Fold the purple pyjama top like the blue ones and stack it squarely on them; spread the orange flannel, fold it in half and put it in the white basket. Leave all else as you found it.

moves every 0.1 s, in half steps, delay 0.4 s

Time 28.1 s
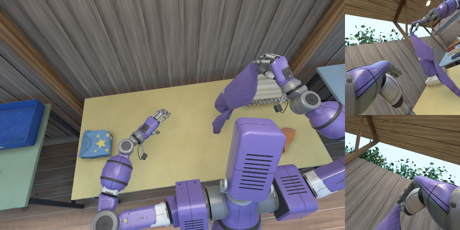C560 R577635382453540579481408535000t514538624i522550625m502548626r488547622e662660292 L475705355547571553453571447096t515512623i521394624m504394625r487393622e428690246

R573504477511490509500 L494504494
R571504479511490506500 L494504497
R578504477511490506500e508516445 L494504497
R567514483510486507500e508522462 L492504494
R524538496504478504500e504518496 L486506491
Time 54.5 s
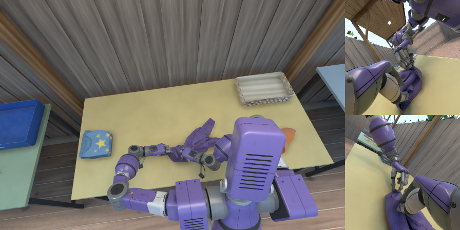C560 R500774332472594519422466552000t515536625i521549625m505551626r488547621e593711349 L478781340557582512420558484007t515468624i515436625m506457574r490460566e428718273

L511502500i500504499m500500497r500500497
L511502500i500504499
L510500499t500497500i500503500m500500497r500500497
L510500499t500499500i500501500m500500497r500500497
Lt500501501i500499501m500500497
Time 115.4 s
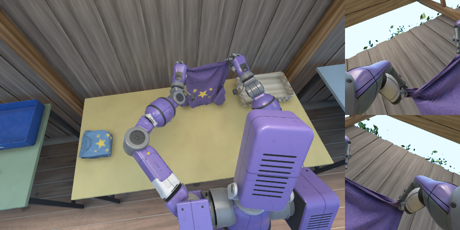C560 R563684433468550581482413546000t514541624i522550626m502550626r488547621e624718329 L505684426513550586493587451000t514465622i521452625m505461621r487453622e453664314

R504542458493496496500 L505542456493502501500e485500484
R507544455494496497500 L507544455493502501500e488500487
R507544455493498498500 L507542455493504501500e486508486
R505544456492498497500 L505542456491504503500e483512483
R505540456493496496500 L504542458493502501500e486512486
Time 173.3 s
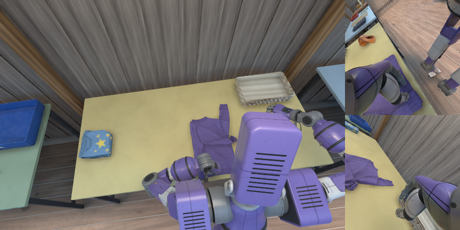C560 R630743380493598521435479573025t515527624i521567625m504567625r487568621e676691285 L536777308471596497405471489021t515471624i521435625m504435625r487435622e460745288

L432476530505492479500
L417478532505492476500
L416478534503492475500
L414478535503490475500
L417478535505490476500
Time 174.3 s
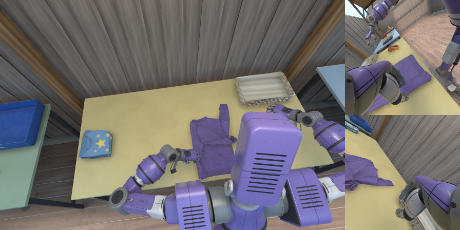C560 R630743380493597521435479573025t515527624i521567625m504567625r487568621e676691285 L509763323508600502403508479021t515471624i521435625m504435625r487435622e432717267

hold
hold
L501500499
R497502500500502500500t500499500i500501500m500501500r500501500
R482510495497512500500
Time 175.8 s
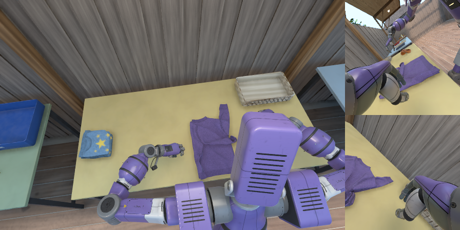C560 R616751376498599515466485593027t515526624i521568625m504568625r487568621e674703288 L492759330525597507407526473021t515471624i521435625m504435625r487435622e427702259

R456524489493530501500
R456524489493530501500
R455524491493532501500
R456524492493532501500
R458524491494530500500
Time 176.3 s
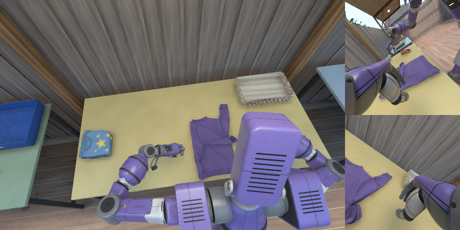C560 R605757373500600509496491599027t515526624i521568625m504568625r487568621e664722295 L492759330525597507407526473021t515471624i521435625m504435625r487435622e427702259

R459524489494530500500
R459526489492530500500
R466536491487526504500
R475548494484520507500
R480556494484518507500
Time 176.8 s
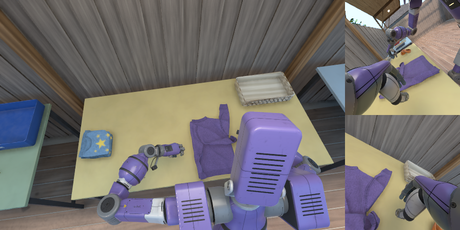C560 R593764371500600503525497597027t515526624i521568625m504568625r487568621e649737303 L492759330525597507407526473021t515471624i521435625m504435625r487435622e427702259

R483552494484516507500
R487542496490510504500e484510498
R496528499
R500520500
R501520499500500500500
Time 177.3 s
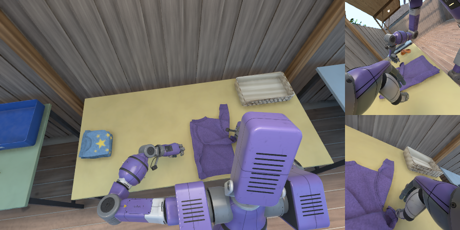C560 R585777368494599489546512588027t515526624i521568625m504568625r487568621e633747306 L492759330525597507407526473021t515471624i521435625m504435625r487435622e427702259

R500520500
R500518500
R500510500
hold
hold
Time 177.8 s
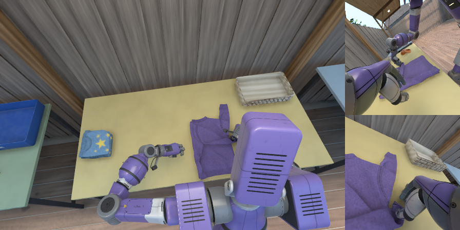C560 R584783368493599488547514587027t515526624i521568625m504568625r487568621e633748305 L492759330525597507407526473021t515471624i521435625m504435625r487435622e427702259

R500500500t500502500i500497500m500498500r500498500
Rt500505500i500495500m500495500r500496500
Ri500495500
Rt500504500i500495500m500495500r500496500
Rt500504500i500495500m500495500r500496500
Ri500495500m500495500r500496500
Rt500504500i500494500m500495500r500496500
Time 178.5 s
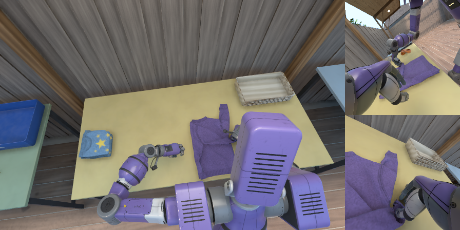C560 R584785368493599488547513587023t515527624i521566625m504566625r487567621e633748304 L492759330525597507407526473021t515471624i521435625m504435625r487435622e427702259

Rt500504500i500494500m500495500r500496500
Rt500504500i500494500m500495500r500496500
Rt499504500i500494500m500495500r500496500
Rt499504500i500494499m500495500r500496500
Rt500505500i500493498m500495500r500495500
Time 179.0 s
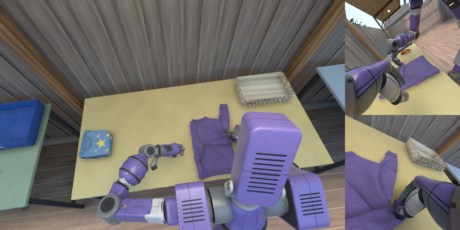C560 R584785368493599488547513587010t515533624i521558626m504558625r487561621e633748304 L492759330525597507407526473021t515471624i521435625m504435625r487435622e427702259

Rt500507499m500494499r500495500
Rt500509497i499495498m500497498r500494500
Rt502523492i498487495m500493496r500494500
Rt504534484i497480491m501490494
Rt505537482i497477489m501488494
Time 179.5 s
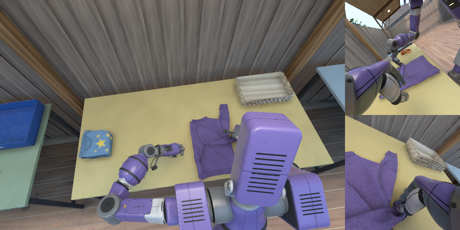C560 R584785368493599488547513587002t515535625i522551626m504552626r487554621e633748304 L492759330525597507407526473021t515471624i521435625m504435625r487435622e427702259

hold
hold
hold
hold
R501484499504490499500t504536482
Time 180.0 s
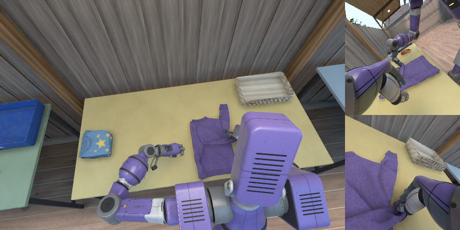C560 R584785368493599488547513587000t515536625i522550626m504552626r487547621e633748304 L492759330525597507407526473021t515471624i521435625m504435625r487435622e427702259

R501468499507480496500
R503460497509478497500 L500500500
R503462497509478497500
R500464497506474497500
R496470496504472499500
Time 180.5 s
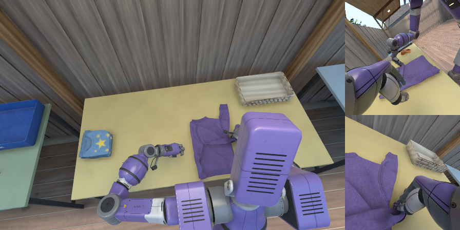C560 R584782368495599490543511590000t515537625i522551626m503548625r487547621e634748304 L492759330525597507407526473021t515471624i521435625m504435625r487435622e427702259

R494472494503472500500
R494472494503472500500
R494472494503474500500
R493472493503472500500e525478503
R494472494503472500500e525476503
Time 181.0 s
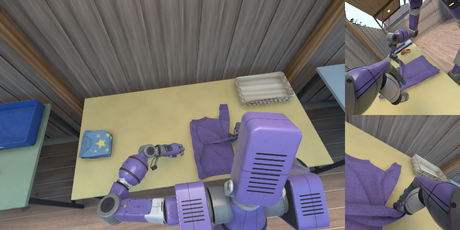C560 R584773367499600495521505598000t515538625i522551626m503548625r487547621e640744304 L492759330525597507407526473021t515471624i521435625m504435625r487435622e427702259

R494474494504472501500e524478502
R493474496504472501500e523480500
R493472493503472500500
R487472490503470500500
R480474485500468500500
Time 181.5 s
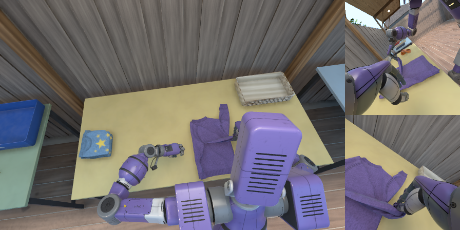C560 R583765365500600498495502600000t515538625i522551626m503548625r487547621e646738305 L492759330525597507407526473021t515471624i521435625m504435625r487435622e427702259

R476474484500468500500
R476476484500468500500
R476476484500468500500
R478474483500468500500
R478474483499468501500
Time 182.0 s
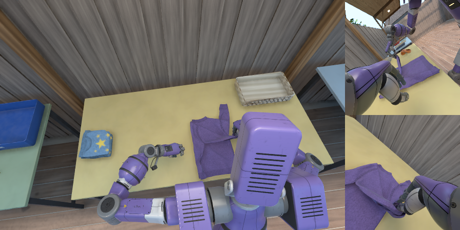C560 R579758362500600500467500594000t515538625i522551626m503548625r487547621e651733306 L492759330525597507407526473021t515471624i521435625m504435625r487435622e427702259

R476476484499468501500
R476474484500468500500
R479476484500470500500
R487486490500482500500
hold
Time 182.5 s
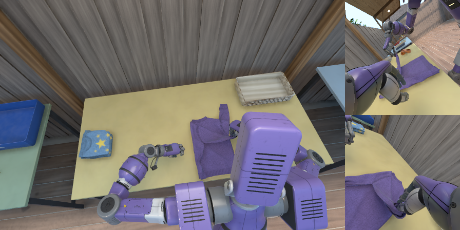C560 R573751358500600500441500581000t515538625i522551626m503548625r487547621e652730309 L492759330525597507407526473021t515471624i521435625m504435625r487435622e427702259

hold
R500500500499500501500
hold
hold
hold
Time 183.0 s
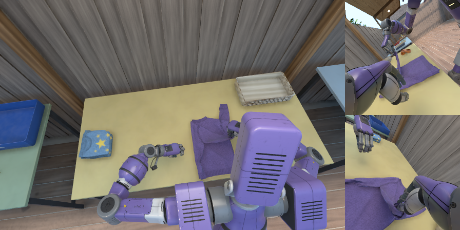C560 R569747355500600501428499569000t515538625i522551626m503548625r487547621e651728312 L492759330525597507407526473021t515471624i521435625m504435625r487435622e427702259

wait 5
R485496493500488500500
R469492485500476500500
R462490481500470500500
R462490481500470500500
R464490482500470500500
R464490482500472500500
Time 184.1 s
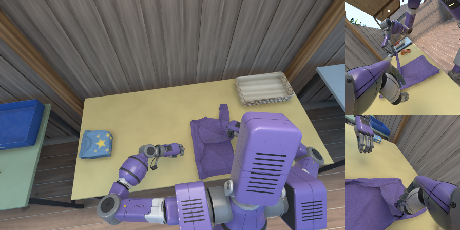C560 R568747355500600500426499567000t515538625i522551626m503548625r487547621e650728313 L492759330525597507407526473021t515471624i521435625m504435625r487435622e427702259

R465490481500472500500
R464492479500472500500
R465504478500474500500
R469516477500476500500
R471522475500476500500
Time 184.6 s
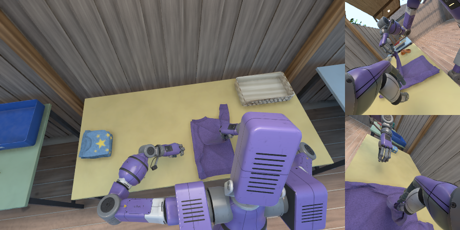C560 R558745350500600501410500544000t515538625i522551626m503548624r487547621e643729319 L492759330525597507407526473021t515471624i521435625m504435625r487435622e427702259

R472524474500476500500
R472524474500476500500
R469522474499478501500
R469522474499478501500
R472524474500478500500
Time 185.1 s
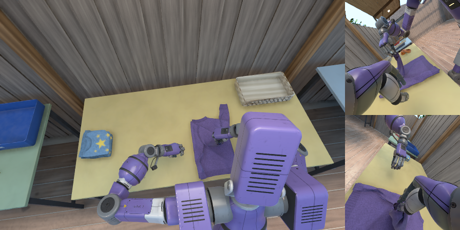C560 R549747344500600501402500521000t515538625i522551626m503548624r487547621e636731323 L492759330525597507407526473021t515471624i521435625m504435625r487435622e427702259

R481530477500482500500
R489538480500486500500
R495540480500488500500
R496540479500488500500
R495540480500488500500
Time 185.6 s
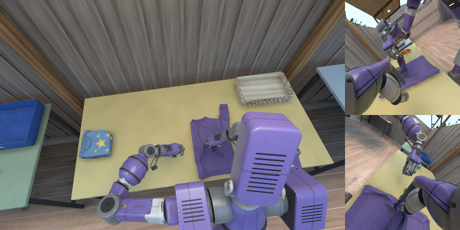C560 R541753337500600500400500500000t515538625i522551626m503548624r487547621e631734323 L492759330525597507407526473021t515471624i521435625m504435625r487435622e427702259

R495542480500488500500
R495540480500488500500
R495540480500490500500
R499546482500490500500
R502550484500492500500
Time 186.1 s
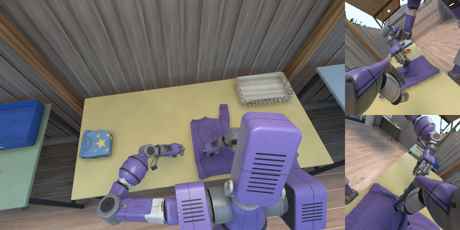C560 R539763331500600500401500487000t515538625i522551626m503548624r487547621e630738320 L492759330525597507407526473021t515471624i521435625m504435625r487435622e427702259

R504552487500494500500
R504550487500494500500
R503532492
hold
hold
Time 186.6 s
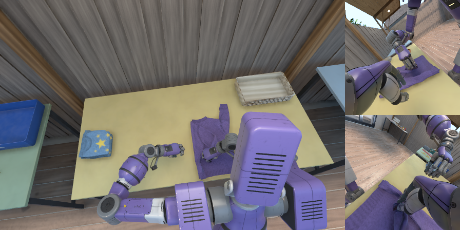C560 R538775326500600500402500478000t515538625i522551626m503548624r487547621e630742315 L492759330525597507407526473021t515471624i521435625m504435625r487435622e427702259

hold
hold
R496484501
R493468501
R491462503
R491462503
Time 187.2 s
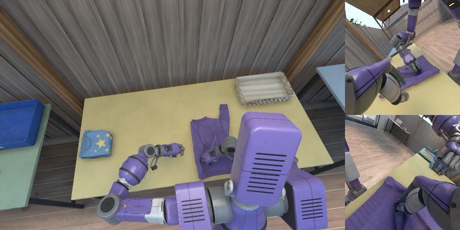C560 R538782325500600500403500476000t515538625i522551626m503548624r487547621e631744313 L492759330525597507407526473021t515471624i521435625m504435625r487435622e427702259

R491462503500498500500
R492464500
R488474487
R485486473
R491506476
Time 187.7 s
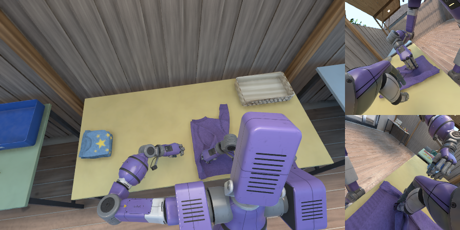C560 R536774325500600500403500476000t515538625i522551626m503548624r487547621e629743316 L492759330525597507407526473021t515471624i521435625m504435625r487435622e427702259

R499522484
R504530490
R506530492
R506530492
R504530493
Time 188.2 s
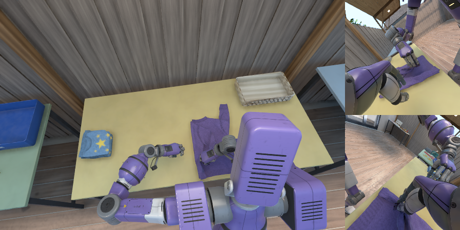C560 R534771321500600500403500475000t515538625i522551626m503548624r487547621e626743318 L492759330525597507407526473021t515471624i521435625m504435625r487435622e427702259

R504530493
R503528492
R503518494
hold
hold
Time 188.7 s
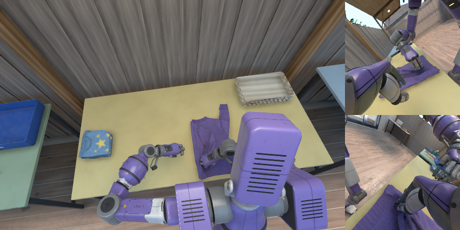C560 R535780319500600500403500475000t515538625i522551626m503548624r487547621e629745312 L492759330525597507407526473021t515471624i521435625m504435625r487435622e427702259

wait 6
Rt504531485i497482491m502495497r500503501
Rt501511495i499501500m501508500r500512501
Rt500487499i500519500m501521501r498528502
Rt499477500i499523500m500524501r499526500
Rt500472501i498523499m501519500r501518499
Rt500484501i499514499m500513500r502508498
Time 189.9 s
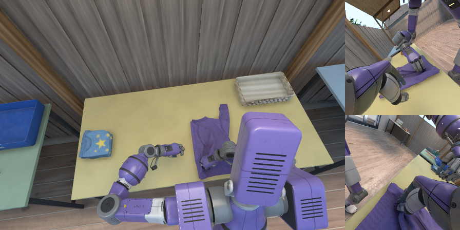C560 R536782318500600500403500475000t515538625i522551626m503548625r487547622e629746311 L492759330525597507407526473021t515471624i521435625m504435625r487435622e427702259

Rt500495500i499505499m500506500
Rt500501500
Rr500501500
hold
hold
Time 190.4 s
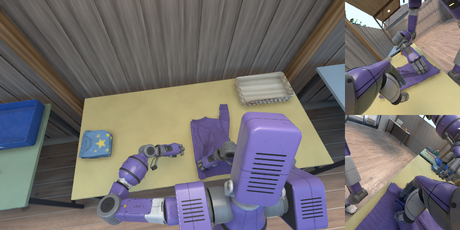C560 R536782318500600500403500475046t515515625i521577626m504575625r487576622e629746311 L492759330525597507407526473021t515471624i521435625m504435625r487435622e427702259

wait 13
R501486501
R501474501
R501470501
R504468504
R514466514500502503500
R526466522498504507500
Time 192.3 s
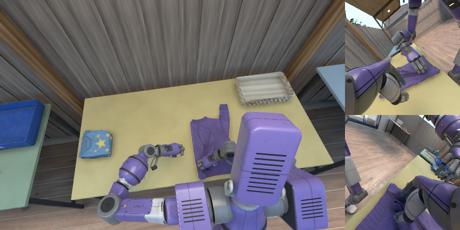C560 R536780318500600500403500475047t515516625i521578625m504578625r488578621e629746312 L492759330525597507407526473021t515471624i521435625m504435625r487435622e427702259

R531466523498506507500
R531466526498504507500
R531466526498504507500
R532470527498506507500
R543480545504506504500
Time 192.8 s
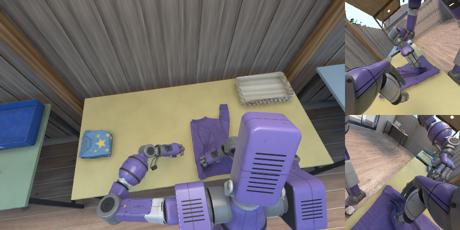C560 R540771321497600500403497477047t515516625i521578625m504578625r488578621e632742314 L492759330525597507407526473021t515471624i521435625m504435625r487435622e427702259

R553492563508506503500
R559498573513506502500
R562498573513506502500
R562498571511506500500
R561498572513506502500
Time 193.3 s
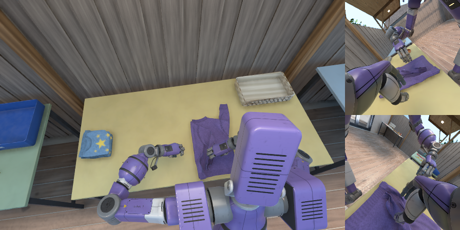C560 R549764331491600502402491481047t515516625i521578625m504578625r488578621e642736313 L492759330525597507407526473021t515471624i521435625m504435625r487435622e427702259

R561498572514506500500
R561498572514506500500
R558498572513506502500
R561498572513506502500
R559498570513506502500
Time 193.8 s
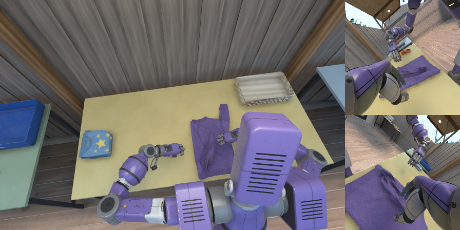C560 R568763353490598515401492487047t515516625i521578625m504578625r488578621e654727308 L492759330525597507407526473021t515471624i521435625m504435625r487435622e427702259

R562498573514508500500
R559498570514508500500
R558498572513506502500
R559498573513506502500e497490511
R559498570513506499500
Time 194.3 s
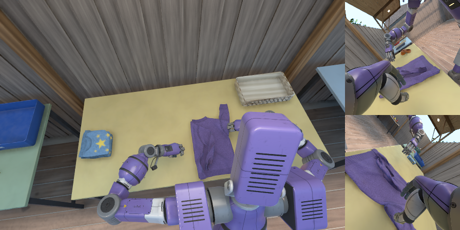C560 R583762371489596526401491491047t515516625i521578625m504578625r488578621e657724307 L492759330525597507407526473021t515471624i521435625m504435625r487435622e427702259

R562498573514508500500
R557500568513506502500
R535498542508504500500
R512500516
hold
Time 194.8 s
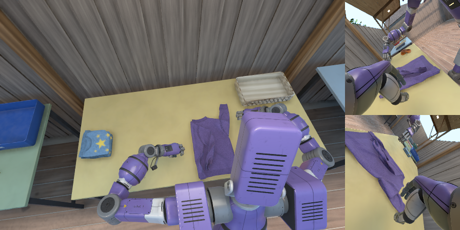C560 R599761391490592538400491495047t515516625i521578625m504578625r488578621e657722309 L492759330525597507407526473021t515471624i521435625m504435625r487435622e427702259

hold
R477510519500506497500t500503500i500497500m500497500r500497500
R455520540500512497500t500505500i500495500m500495500r500495500
R445524550499514499500t500505500m500495500
R447526551497514497500t500505500i500495500m500495500r500495500
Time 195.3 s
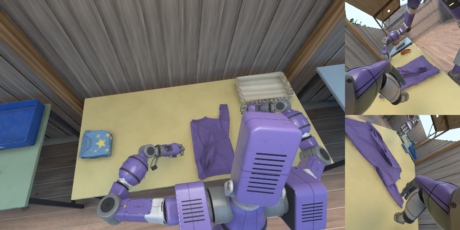C560 R605761398491590542400491497047t515516625i521578625m504578625r488578621e655722312 L492759330525597507407526473021t515471624i521435625m504435625r487435622e427702259

R447524548499514496500t500502500i500499500m500499500
R445524550500514497500t501511498i500494499m500497499
R447524548500514497500t500501500i500499500m500499500
R447526548500514497500t500508498i500495499m500496499
R445524550500514497500t499497501i500501501m500500501
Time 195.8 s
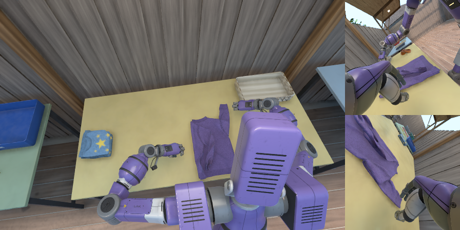C560 R594767410497591541401493508035t515521625i521572625m504572625r488572621e645725320 L492759330525597507407526473021t515471624i521435625m504435625r487435622e427702259

R450524546500514497500
R464524532500510497500
R481524515501506499500t500498500
R493524507
R494526506500502500500
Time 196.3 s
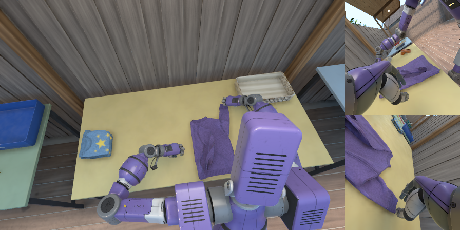C560 R580774423505591540402496521027t515527624i520569625m504569625r488571621e627726331 L492759330525597507407526473021t515471624i521435625m504435625r487435622e427702259

R490524507500502500500
R490524507
R493524507500502500500
R494522506500504500500
R493512504
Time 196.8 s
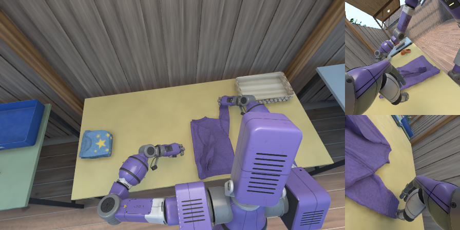C560 R576780427507591540403497525031t515524624i521570626m504570626r488571621e617726334 L492759330525597507407526473021t515471624i521435625m504435625r487435622e427702259

R499506501
hold
hold
Rt500502500i500496499m500496499r500498500
Rt500505500i500494499m500494499r500495500
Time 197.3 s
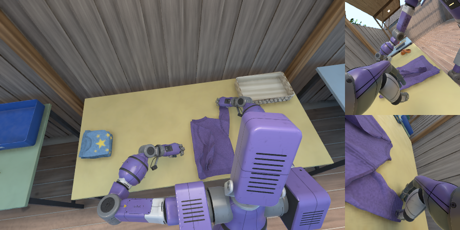C560 R574785428508591540404496527031t515524624i521570626m504570626r488571621e611726336 L492759330525597507407526473021t515471624i521435625m504435625r487435622e427702259

hold
Rt500504500i501496500m500495500r500495500
Rt500504500i501497500m500496500r500495500
Rt500504500i500497500m500496500r500495500
Rt500504500i500496500m500495500r500495500
Rt500504500m500496500r500495500
Rt500504500i500497500m500496500r500495500
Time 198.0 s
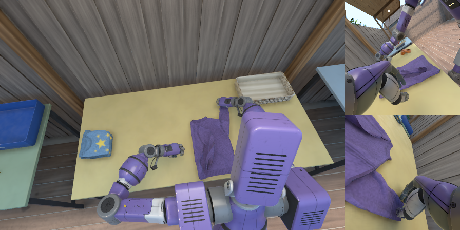C560 R574785428508591540404496527021t515528624i521564625m504564625r488566621e612726336 L492759330525597507407526473021t515471624i521435625m504435625r487435622e427702259

Rt500504500i500496500m500495500r500495500
Rt500504500r500495500
Rt500504500i500496500m500495500r500495500
Rt500504500i500496500m500495500r500495500
Rt500505500i500496500m500495500r500495500
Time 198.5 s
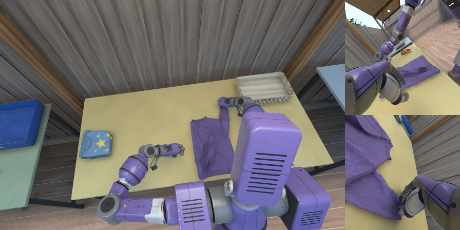C560 R574785428508591540404496527009t515534624i521559625m504558625r488558622e612726336 L492759330525597507407526473021t515471624i521435625m504435625r487435622e427702259

Rt500505500i500495500m500495500r500495500
Rt500507500i500495500
Rt500508499i500494499m500496499
Rt500505499i500495499
Rt501516495i499491497m501494497
